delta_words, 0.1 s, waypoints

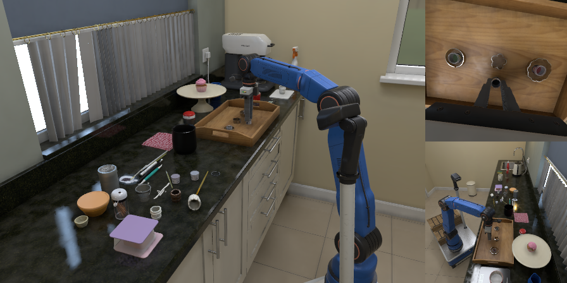R 165 623 1623, 0 100 0, 42 0 91, 27. Camera 666, -1 42 91, 100 2 0

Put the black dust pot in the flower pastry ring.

R up 20 tipaway 0 close 4
